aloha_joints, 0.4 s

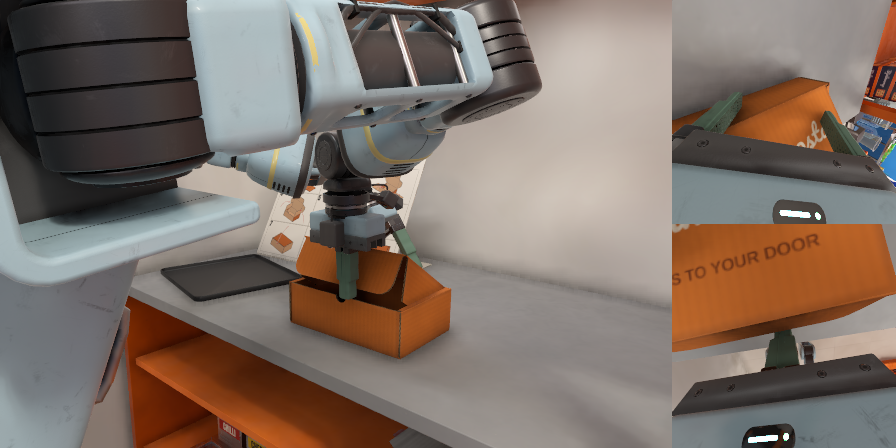R joints 119 8 -112 88 97 -71 71, 480 1 97, 1 -2 -100, 11 -99 2, 0. L joints 104 16 -98 54 121 -55 11, 637 32 82, 4 -58 -82, -27 -79 55, 110. Torso joints 443. Base. Camera -78 -561 361, 67 71 -20, 73 -69 -1
[1.811, 0.277, -1.718, 0.939, 2.107, -0.959, 0.186, 1.00, 2.083, 0.139, -1.949, 1.533, 1.701, -1.233, 1.239, 0.00, 0.443, 0.000, 0.000, 0.000]

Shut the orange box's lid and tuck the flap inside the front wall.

[1.838, 0.221, -1.772, 0.908, 2.058, -0.983, 0.261, 1.00, 2.075, 0.130, -1.959, 1.475, 1.667, -1.210, 1.198, 0.00, 0.443, 0.000, 0.000, 0.000]
